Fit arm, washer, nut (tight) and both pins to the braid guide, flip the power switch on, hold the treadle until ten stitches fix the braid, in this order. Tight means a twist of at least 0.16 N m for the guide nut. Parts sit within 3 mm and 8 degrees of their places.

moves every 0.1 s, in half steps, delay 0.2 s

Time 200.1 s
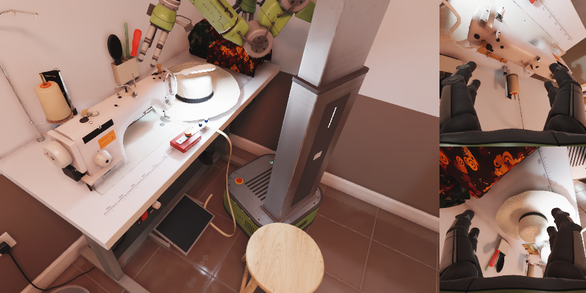C543 R526614561467594509541523412126t518426647i518574647m482574647r482426647e611591536 L454599460458590487501486401125t519570647i518430647m482430647r482570646e537592478

L545506470490514493500e535488517
L526504483494508494500e518492510
Le509496505
hold
hold
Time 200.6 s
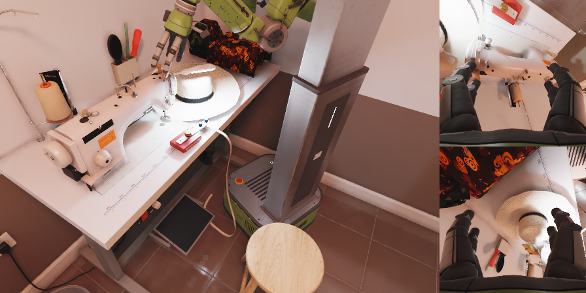C543 R526614561467594510541523412126t518426647i518574647m482574647r482426647e612591536 L466601452462591484484477404125t519570647i518430647m482430647r482570646e548589482

hold
B497498504
B487492514
B474484527
B463476539
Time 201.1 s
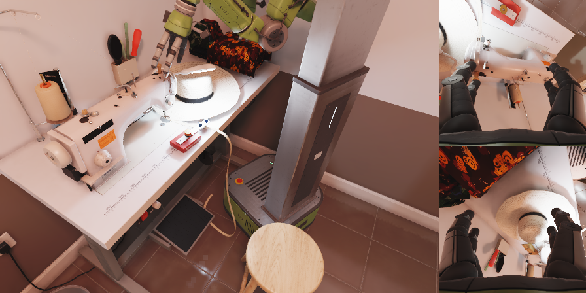C543 R525614560467594509542523412126t518426647i518574647m482574647r482426647e612591536 L466601451463591483485477404125t519570647i518430647m482430647r482570646e548589482

L519492491 B457471547
B454469550
B456471547
B464476539
B476483527
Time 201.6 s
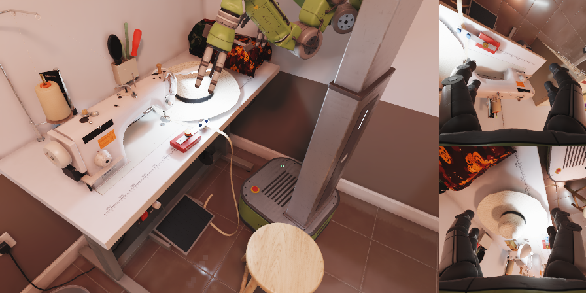C543 R541613540466594504555524420126t518426647i518574647m482574647r482426647e627591532 L500600423466591478501477403125t519570647i518430647m482430647r482570646e572589469

B489492513
B492498507
B484500511
B469498520
B456496527
